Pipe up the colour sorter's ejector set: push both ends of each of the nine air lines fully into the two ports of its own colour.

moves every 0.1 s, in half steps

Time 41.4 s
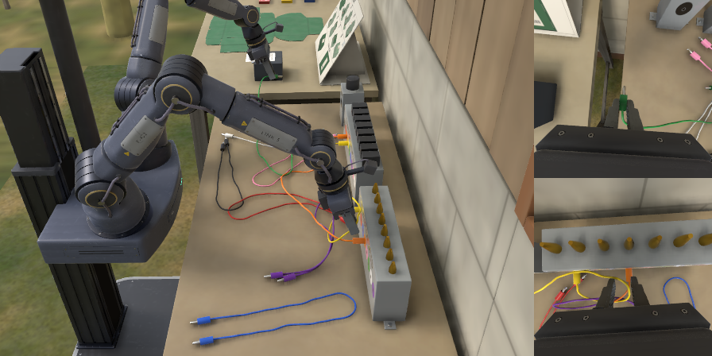C536 R540709491536593501503500400027e451615491 L496708688534594499498500400012e417613654

R469488597500468500500
R472504605500464500500
R474506602500462500500
R473504599502462501500
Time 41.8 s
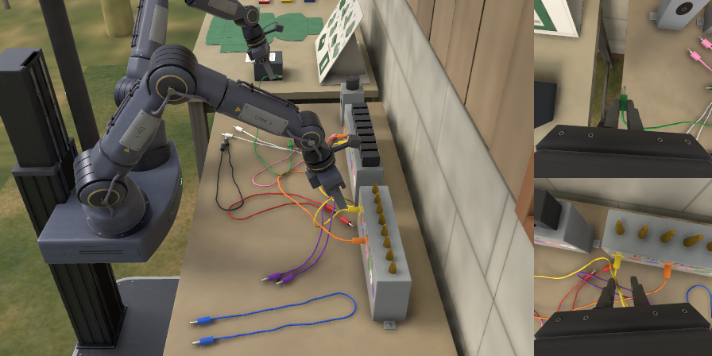C536 R535708512534593509528499404027e449612495 L496708688534594499498500400012e417613654

R473504595502462501500
R475504591500462500500
R476504589500462500500
R477504588500464500500
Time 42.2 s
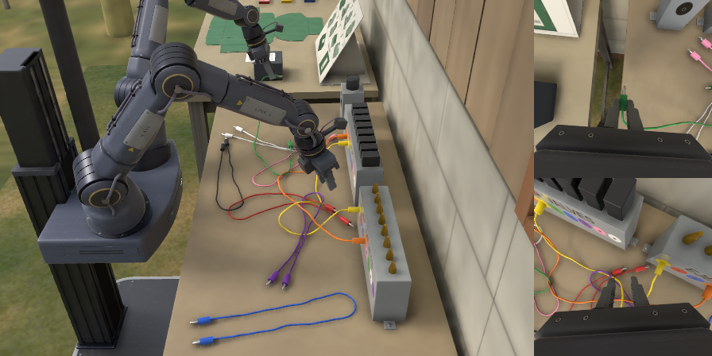C536 R529709532530594518553500415027e450613498 L496708688534594499498500400012e417613654

R476504585500464500500
R476504585500462500500
R476504585502462501500
R477504588502462501500e519516528
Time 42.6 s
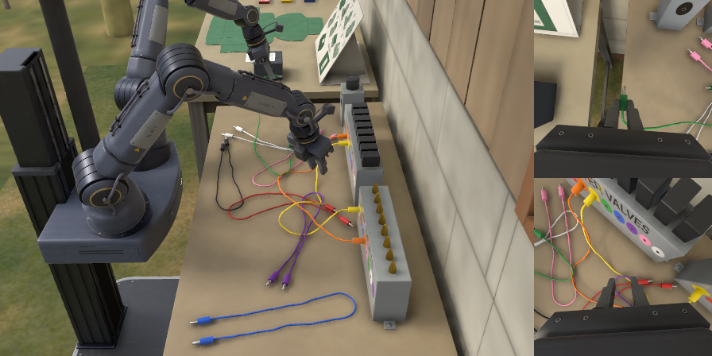C536 R525711551523594526574500433027e453615502 L496708688534594499498500400012e417613654

R477502588500462500500
R477502588500462500500
R475504587500464500500
R475504587500464500500
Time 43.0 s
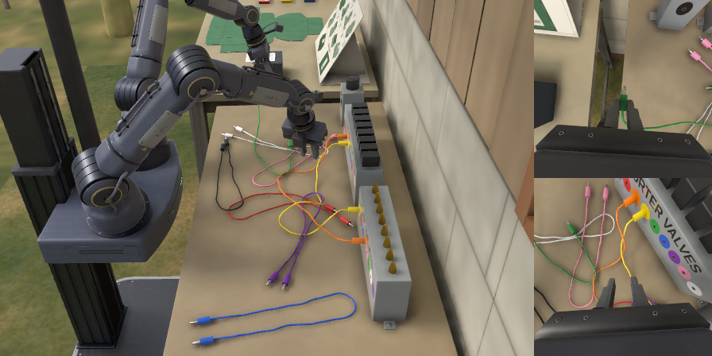C536 R520712569515594531590500456027e456619509 L496708688534594499498500400012e417613654

R475504591500462500500
R475504596500462500500
R474504597500464500495
R472504601500464500500
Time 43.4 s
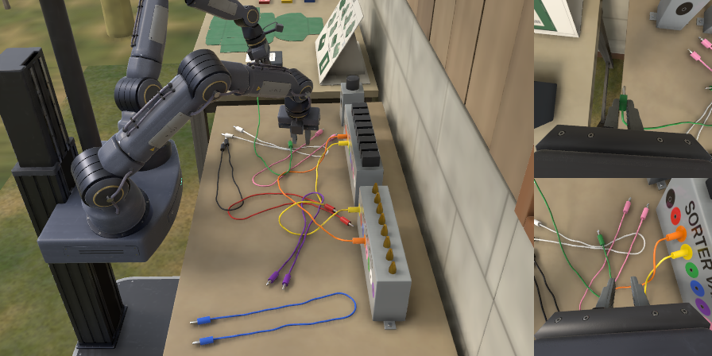C536 R515713590506594533598500481027e461626519 L496708688534594499498500400012e417613654

R471510603503464499500
R475528596503470499500
R478544586500476500500
R480544565500486500500
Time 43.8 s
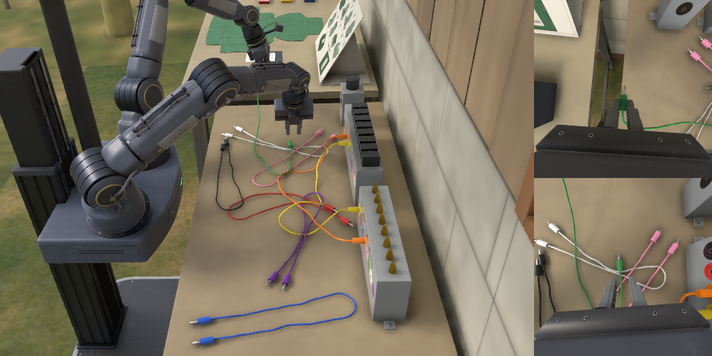C536 R510719611498594534600500505022e464638533 L496708688534594499498500400012e417613654

R489532537
R494516515
hold
R498498499
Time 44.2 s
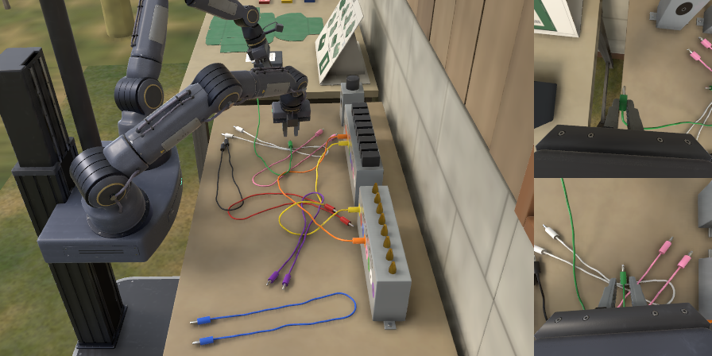C536 R508723616498594534600500506022e464642537 L496708688534594499498500400012e417613654

hold
R498500499500500500497
R499516497500502500497
R498534499
R496544498501502498500
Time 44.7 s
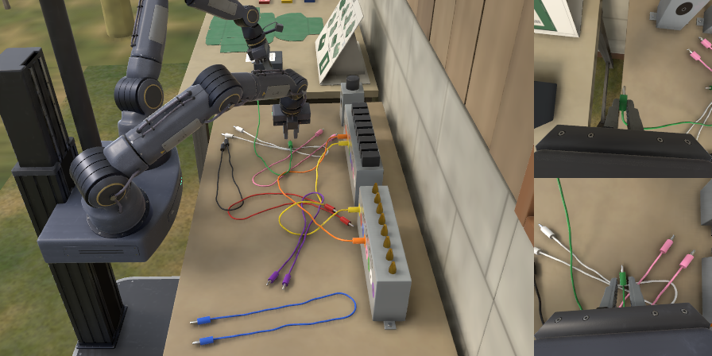C536 R508727616498594534600500505019e464644538 L496708688534594499498500400012e417613654

R496540498
R499528497
R499518497
R499508497
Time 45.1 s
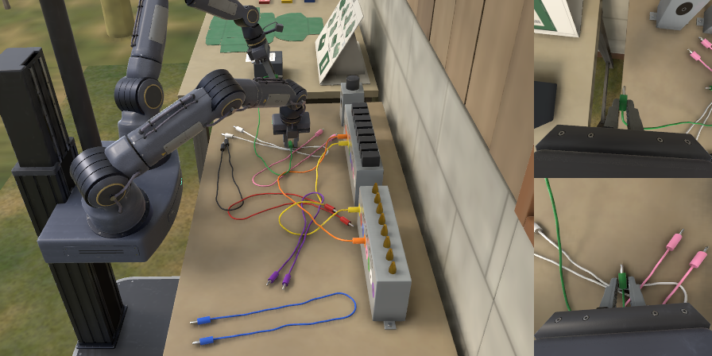C536 R508734616499594534600500505019e466647539 L496708688534594499498500400012e417613654

hold
R498502499500500500481
hold
hold
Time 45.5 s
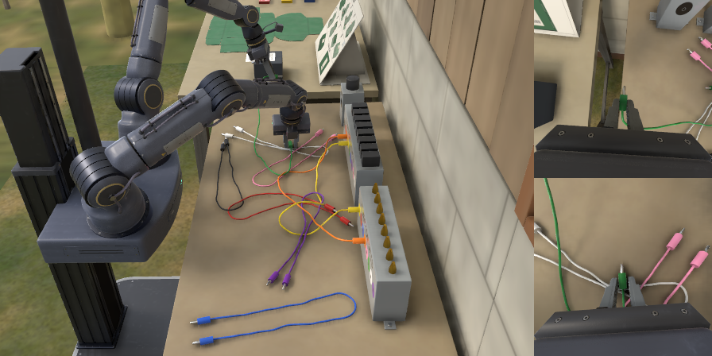C536 R508734616498594534600500505019e466647539 L496708688534594499498500400012e417613654

hold
hold
hold
hold
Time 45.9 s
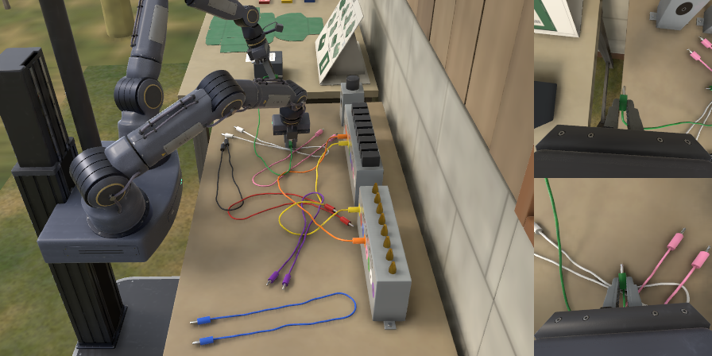C536 R508734616498594534600500505012e466647539 L496708688534594499498500400012e417613654

R499480497 L504498480
R500458491500502500500 L512498458
R501430473500512500500 L521496429
R503420449500522500500 L527496410
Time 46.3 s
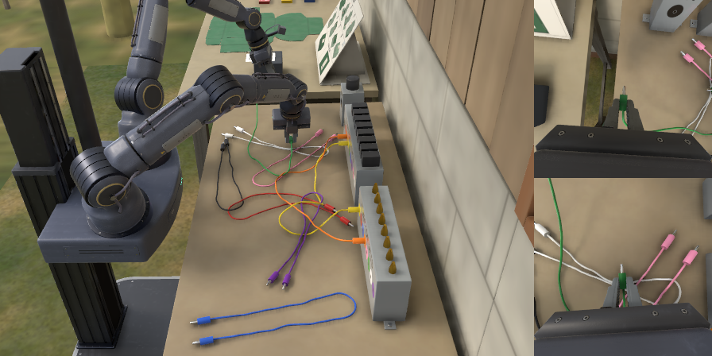C536 R509729615499594534600500504012e464641536 L498708683534594499498500400012e418612651

R507418429501528498500 L530498396501500498500
R509430414502530501500 L533498395
R511442406502532501500 L532498397
R512452399500534500500 L532498397e522496485
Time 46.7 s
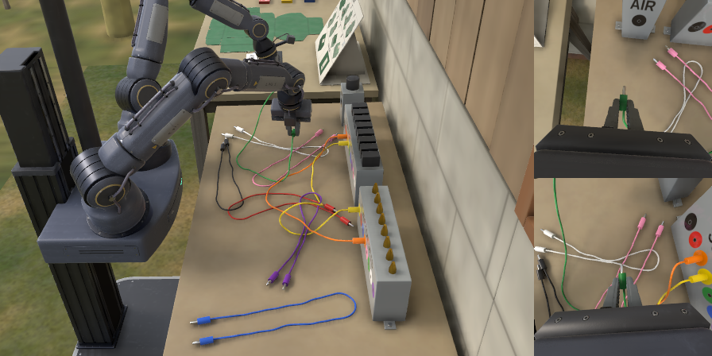C536 R511712597507593535598500480012e459625523 L506708659535594500498500400012e422609646

R512472395500534500500 L531498398499500497500
R511488389500536500500 L532498397
R512498388500538500500 L532498397
R513498389500538500500 L533498399499500497500
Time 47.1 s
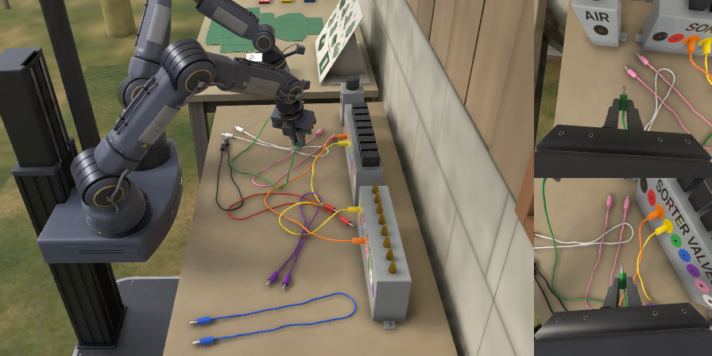C536 R514708575516593532589500455012e453615510 L513708638536593499498500400012e427608641

R512498390500538500500 L532498397
R512498390500538500500 L532498397
R512498390501538498500 L532498397501502498500
R512500390501538498500 L533498399
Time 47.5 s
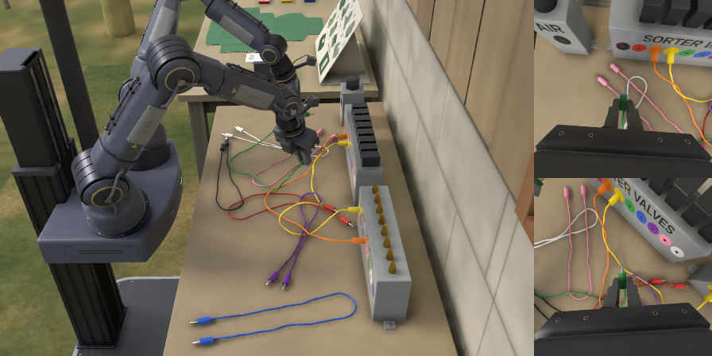C536 R517708552525593527573500432012e447610501 L520708616537593499497500400012e436609634

R511500392501538498500 L534498398499500497500
R513498393500538500500 L531498398
R512498390500538500500 L532498397499500497500
R512498390500536500500 L534504405
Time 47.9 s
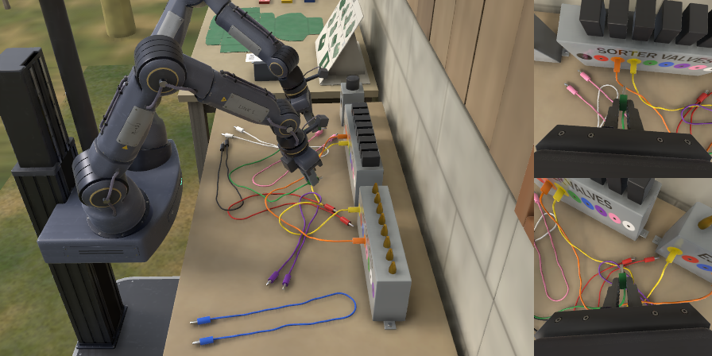C536 R520708529532593519552500414012e442607494 L527708595538592499497500400012e446610623

R512500388501536498500 L540528424
R513500389501536498500 L542552448e561544463
R514498387498536499500 L533552473e549540477
R513498389498536499500 L520534493499500497500e529526489
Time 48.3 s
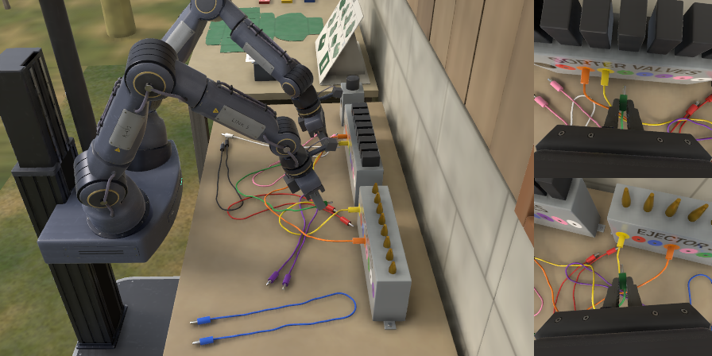C536 R524708505536592511527500404012e440607488 L536717582538592499497500400012e457618615

R511498392500532500500 L506512501
R512498390501530498500 L499504502
R513498386499530497500
R515504394498526499500
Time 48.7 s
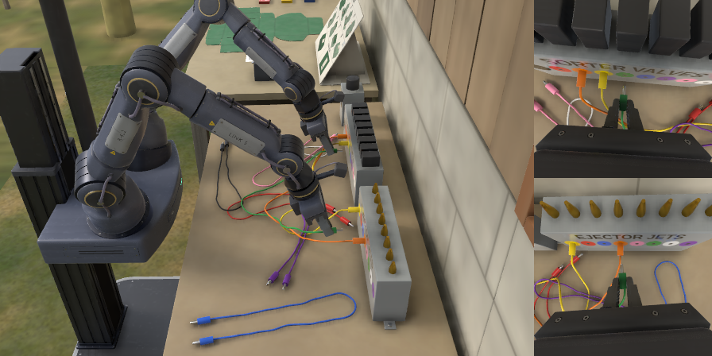C536 R526708484538592503507501400012e440608483 L537719582539592499497500400012e458619614

R525526413
R534550439500504500500
R531550465
R519534490
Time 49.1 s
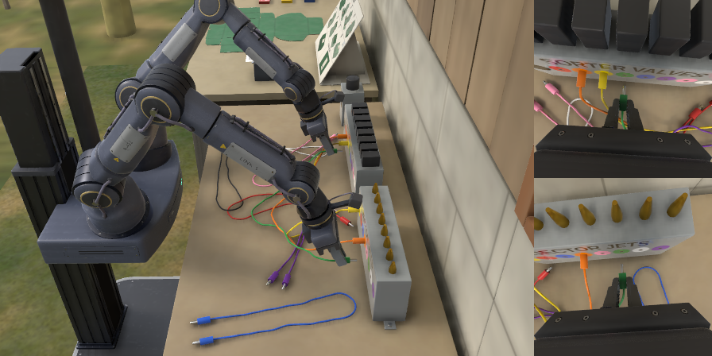C536 R533717467538592500497501400012e448615478 L537719582539592499497500400012e458619614

R507514499
hold
hold
hold
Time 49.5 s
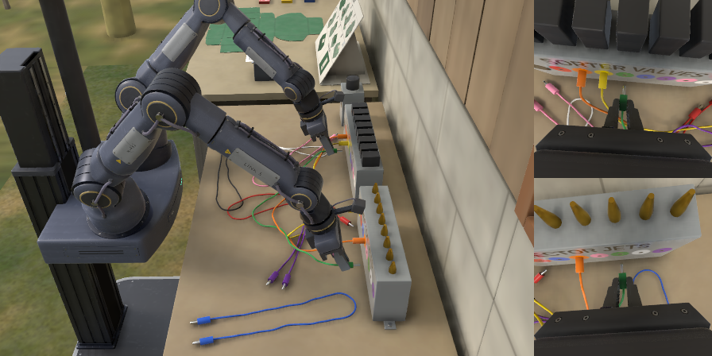C536 R534719467539592499498500400012e449617478 L537719582539592499497500400012e458619614

hold
R498498504
R497498505 L499498502
hold
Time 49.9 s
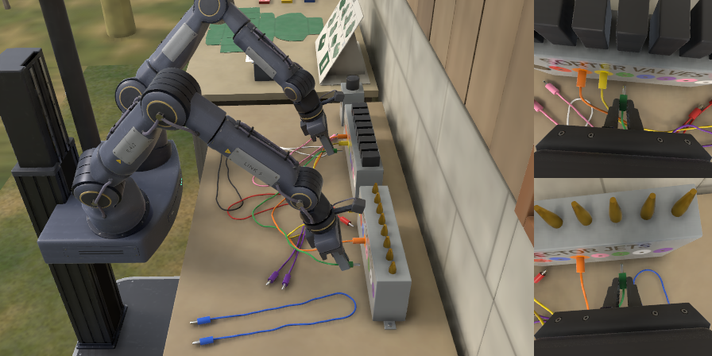C536 R534719467539592499498500400012e449617478 L537719582539592499497500400012e458619614

hold
hold
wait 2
R512498500 L511500501
R523498499 L522500501
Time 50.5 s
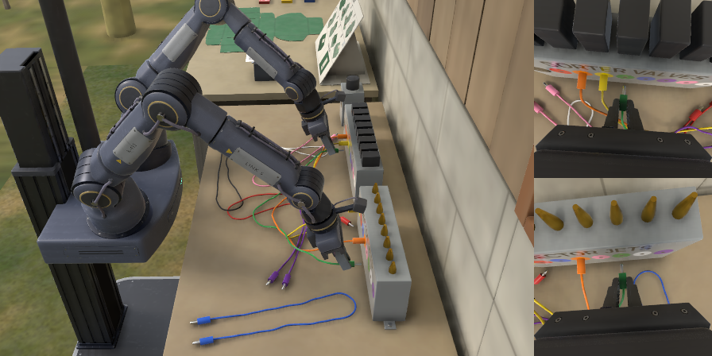C536 R535718467539592499498500400012e450617478 L539719583539592499497500400012e459619614

R525498500 L525500500
R518498501499500497500 L519498499
R516496500 L516496500501500498500
R519498499 L518496501
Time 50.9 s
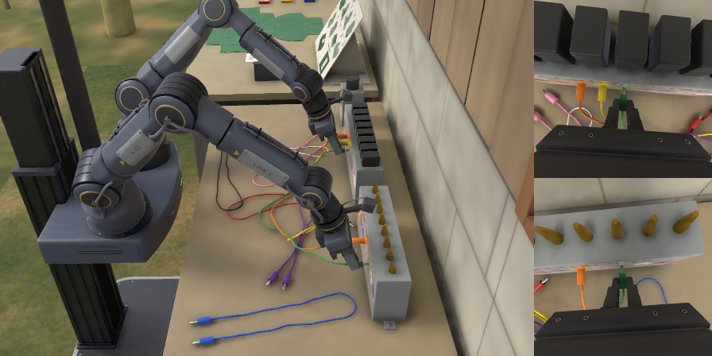C536 R539718467539592499497500400012e452619478 L543719583539592499497500400012e461622614

R525498500499500497500 L525498500500500496500
R530496500499500493500 L530496500499500493500
R537494500500500488500 L537494500499500490500
R541492500501500487500 L542492498499500486500
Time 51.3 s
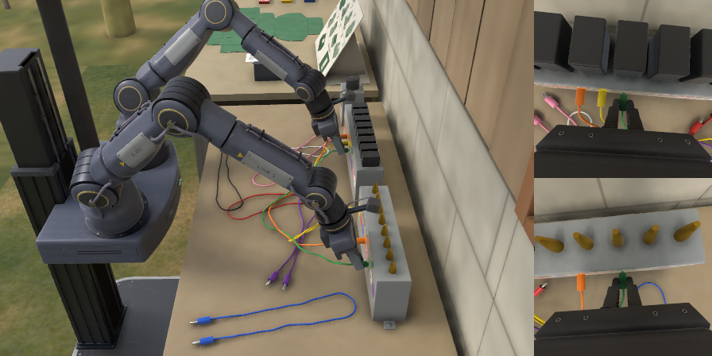C536 R542718467540592499497500400012e455622478 L545719582540592500497501400012e463624613

R541490500 L542492498
R532490499500500488500
hold
R530492500 L530492499
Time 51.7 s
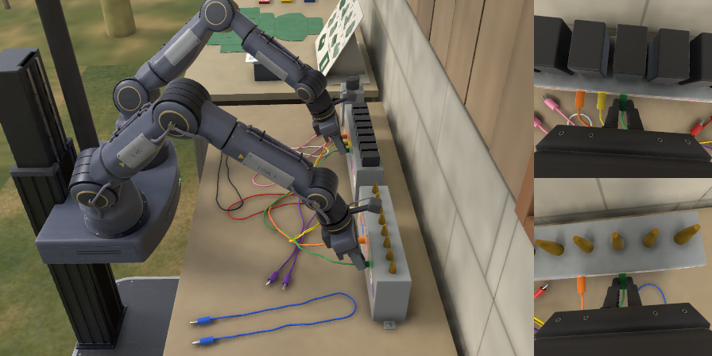C536 R543718467541591500497501400012e455623478 L546719582541591500498501400012e464625613

R513494501498500495500 L513496501498500495500
R495496502499500502500e496490511 L497498501499500502500
R492498502499500502500 L493498501
hold
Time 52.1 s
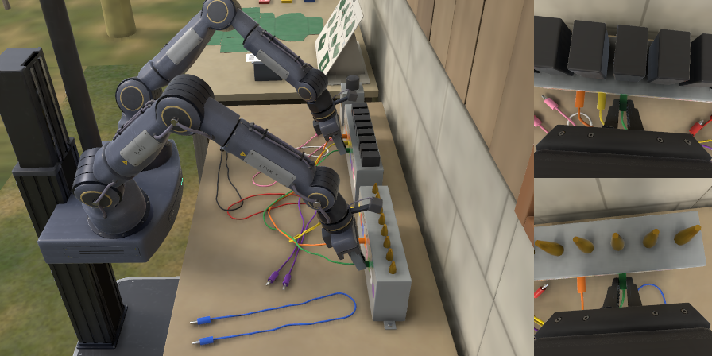C536 R543718467540592499497500400012e455621480 L546719582540592499498500400012e463623613

hold
R499498502500500500515 L500500500500500500515
R504498502 L504500502
hold
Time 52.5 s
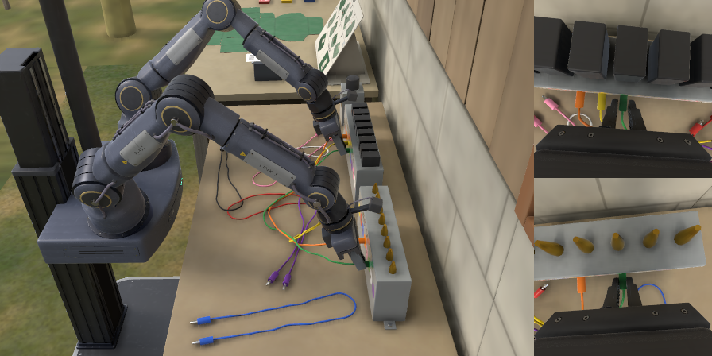C536 R543718467539592499497500400012e455621480 L546719582540592500498501400018e463624613

L502500501
hold
R498494499 L497494501
R494480499 L493480501
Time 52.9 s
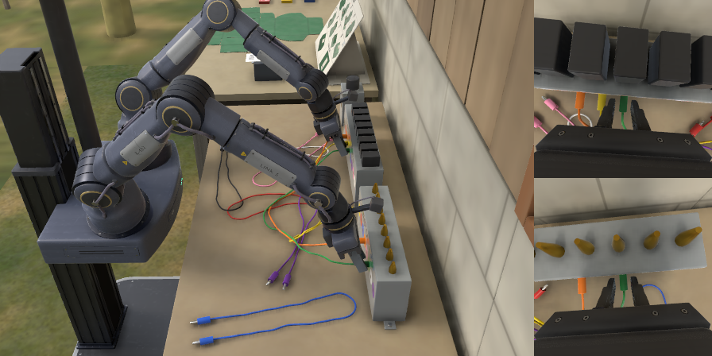C536 R543718467539592499497500400027e455621480 L546719583540592500498501400027e463624613

R488460498 L487462495500502500500
R473434487500502500500 L475444475500512500500
R458420468499504502500 L463442450500522500500
R449426444501506503500 L458462422499534502500
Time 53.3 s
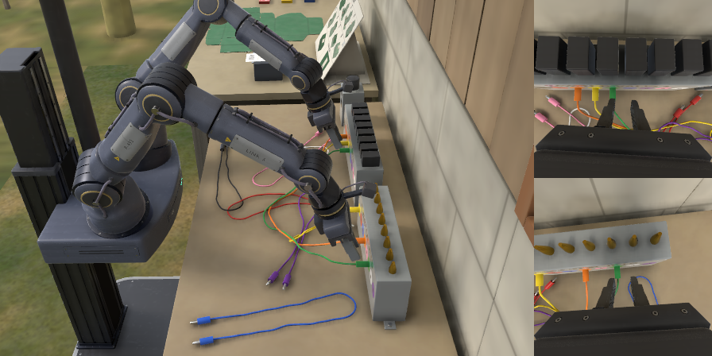C536 R537704462539592498495500400027e447615479 L541708575539592495486500401027e458619614

R445442426501508503500 L458490402501544503500
R442450418500510504500 L457506392501552503500e516516491
R442450418500512504500 L458506390499556502500
R441448417500512504500 L457506392499558502500
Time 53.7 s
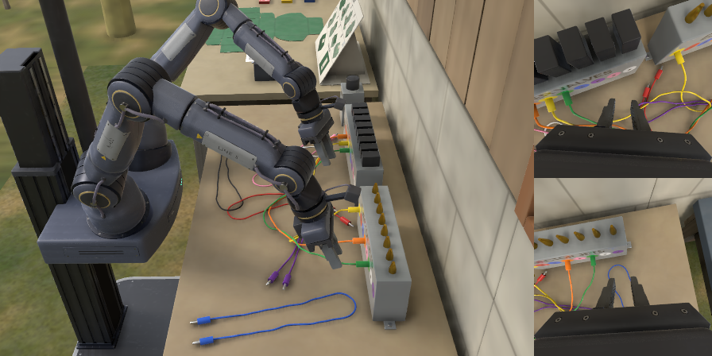C536 R525693445536593496488500401027e437609474 L532709552533593481450500413027e460620612

R441448417501512503500 L457506392500560500500
R441450417501510503500 L457506392502560501500
R443452421501510503500 L457506392501562503500
R456462439 L458508394501562503500
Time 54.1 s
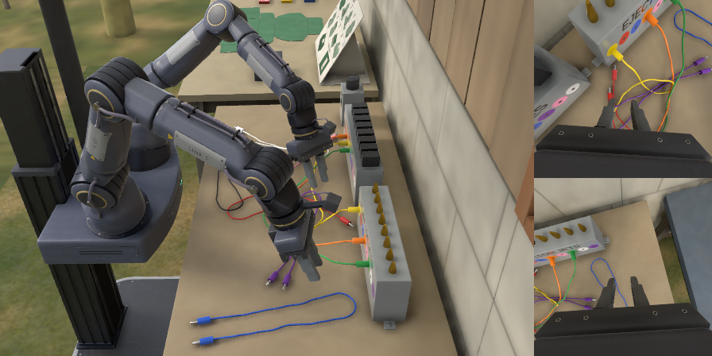C536 R515685430534594494481501402027e428607470 L525710532523593471421500439027e466627606

R469474460499502502500 L458508394500564500500
R485486482 L456506394500562500500
L458506394502560501500
L458506394502558501500e522560423
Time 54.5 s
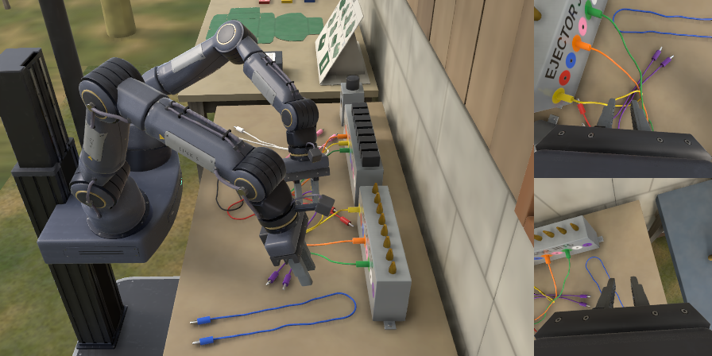C536 R511681424534594493480500402027e426606468 L516712509507594465402500480027e472637594

R499498502 L458506397500554500495e514560416
L457506399500552500500e503558408
L459512400501548498500e491560397
L461530405501544498500
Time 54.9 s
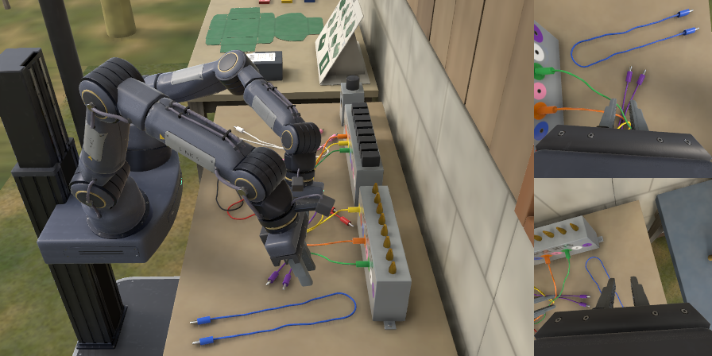C536 R511681424534594493480500402027e426606468 L508714486493594467402499519022e473649574

L465544414500536500500
L475542438498520499500
L485532465
L494516485
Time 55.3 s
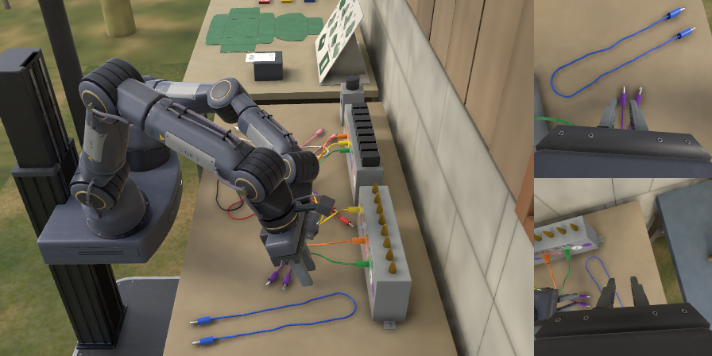C536 R511681424534594493480500402027e426606468 L502723472488594468406500535022e469661558

L497504496
L497498501500500500500
hold
hold
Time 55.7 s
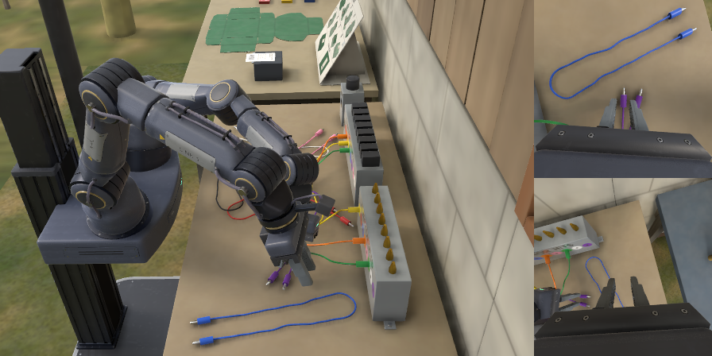C536 R511681424534594493480500402027e426606468 L502724472487594468406499535022e468662557

hold
hold
L498496504
hold
hold
L498498504
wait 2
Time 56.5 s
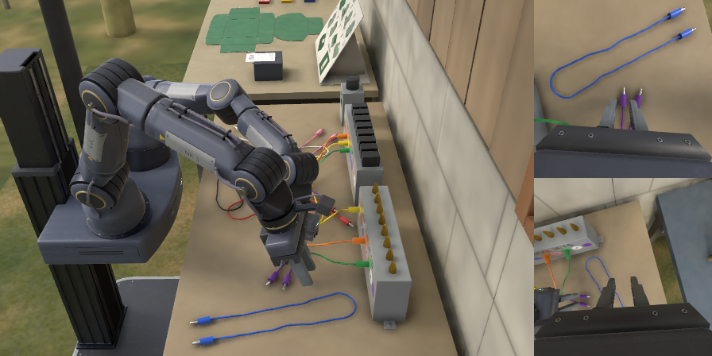C536 R511681424534594493480500402027e426606468 L502723472487594468406499535022e468661557

L495518504500496500500
L494538506500492500500
L495546504
L498538504498496499500
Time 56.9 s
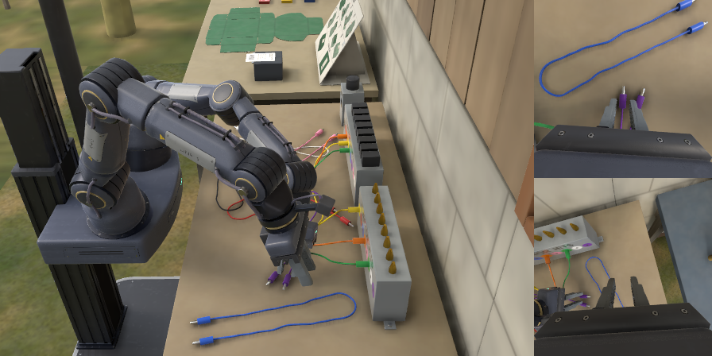C536 R511681424534594493480500402027e426606468 L502730472488594468405499532022e470663559

L498528504
L498518504
L497510501
hold
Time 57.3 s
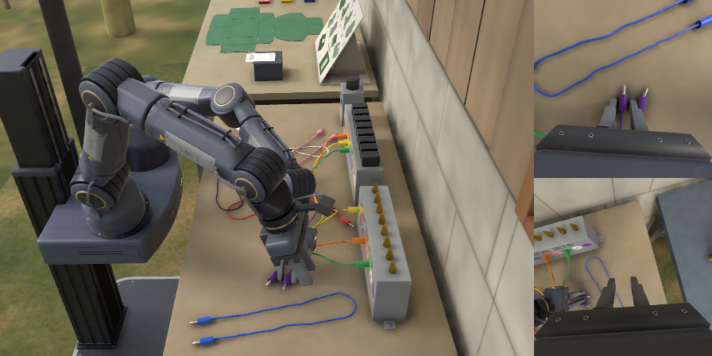C536 R511681424534594493480500402027e426606468 L502735472489594467405500531022e470665559

hold
L498498504501500498478
hold
L499498502500500500500
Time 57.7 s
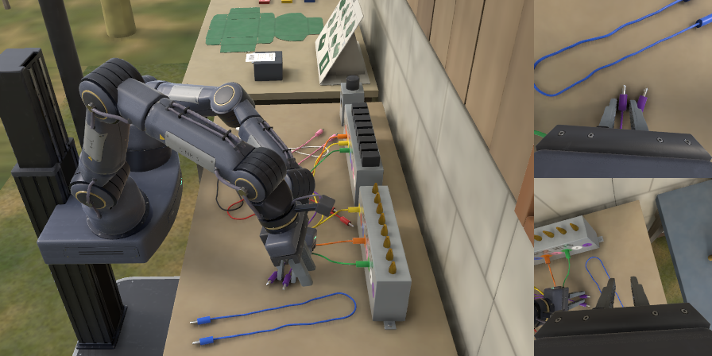C536 R511681424534594493480500402027e426606468 L501735472490594468405500531022e470665559

hold
hold
L496498503
hold
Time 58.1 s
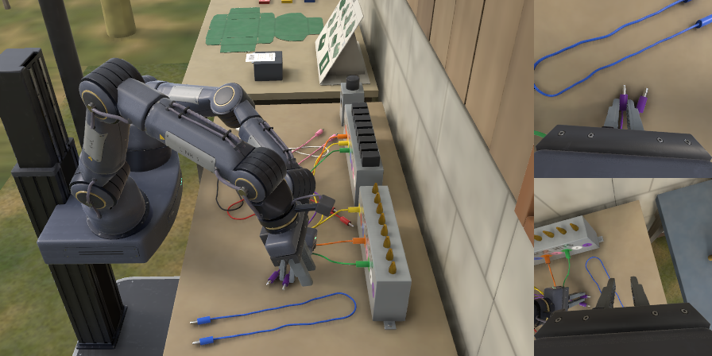C536 R511681424534594493480500402027e426606468 L501735472489594468405500531012e470665559

hold
hold
L498476504
L501452507500496500500
L508426527500480500500
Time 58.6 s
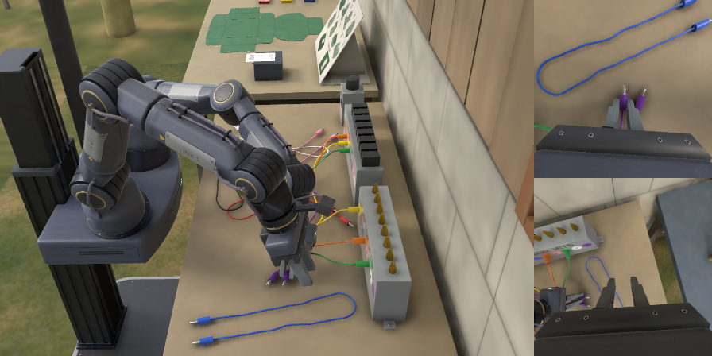C536 R511681424533594493480500402027e426606468 L502732473489594468405500531012e470662560

L515416552500460500500
L522418576500448500500e512412586
L524428589500444500500
L528444595500442500500
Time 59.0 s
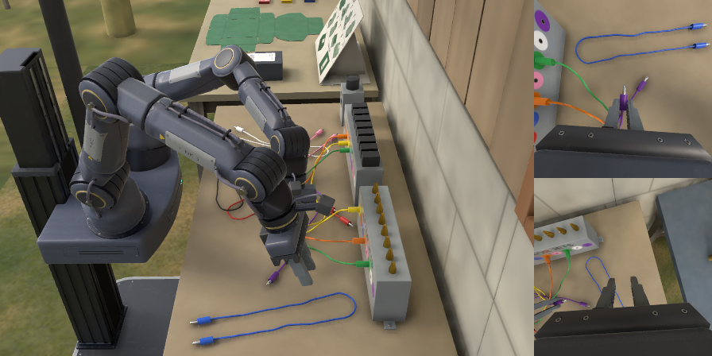C536 R511681424534594493480500402027e427606468 L505715484500594466400500501012e472644576

L529458601499438502500
L532476607499434502500
L533490610500434500500
L532498607501436498500
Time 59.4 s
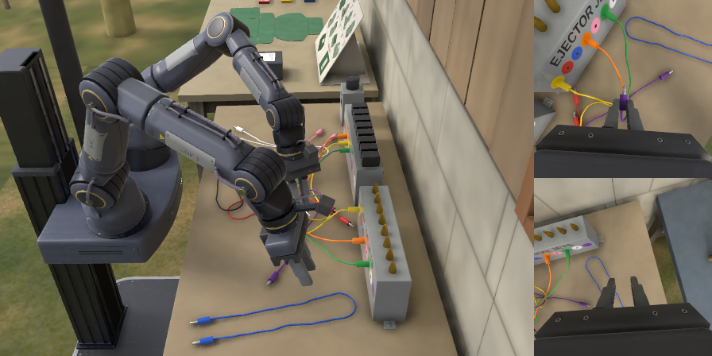C536 R511681424533594493480500402027e427606468 L513708509517594469413500451012e467629592

L532498607500436500500
L533498610500434500500e474464536
L533498610500436500500
L534498612500436500500
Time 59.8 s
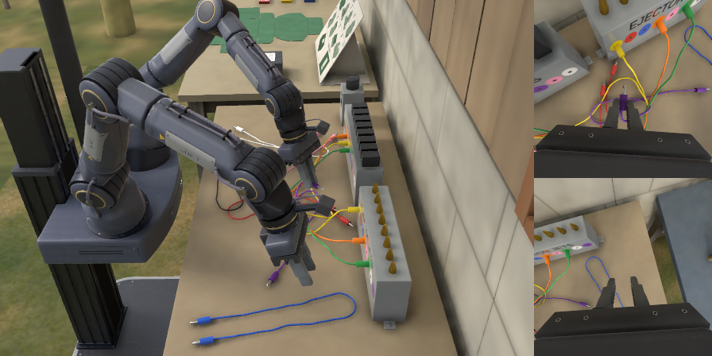C536 R511681424533594493480500402027e427606468 L520708531529594480445500417012e460620600

L535498615500438500500
L535498615501440498500
L537504612501446498500
L542528594500458500500
